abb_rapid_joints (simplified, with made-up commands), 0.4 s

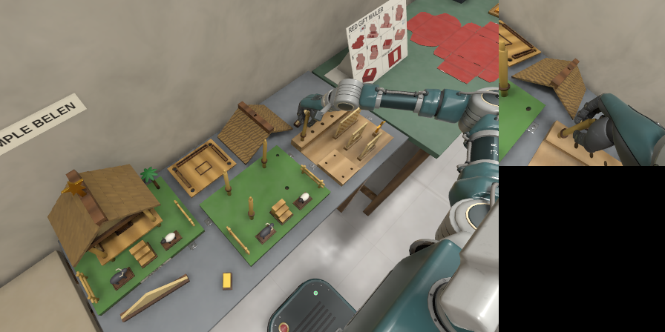R joints 75 75 -89 100 62 -45 36, 560 -365 138, 0 0 -100, 100 -1 0, 10, tips 15 34 124, 24 59 126, 6 58 125, -10 40 66, -21 39 59. Torso joints 737. Base. Camera 213 198 897, 39 -33 -86, -67 -74 -2
MoveAbsJ [75.1,75.2,-88.9,99.6,62.3,-45.5,36.3], v10, fine, tool0;
g_MoveTo 9.7;
Set_thumb [15.3,33.8,124.2];
Set_index [24.0,58.6,125.5];
Set_middle [6.3,58.4,125.4];
Set_ring [-9.6,40.1,66.1];
Set_little [-21.4,38.6,59.2];
Set_torso [737.2];
Set_base [0.0,0.0,0.0];

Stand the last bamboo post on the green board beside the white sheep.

MoveAbsJ [74.1,75.0,-89.2,99.2,61.3,-44.3,37.0], v30, fine, tool0;
g_MoveTo 0.0;
Set_thumb [16.2,49.0,119.2];
Set_index [21.8,51.0,123.3];
Set_middle [5.3,51.0,122.2];
Set_ring [-9.6,40.1,63.1];
Set_little [-20.4,38.8,56.0];
Set_base [-0.1,0.1,0.0];
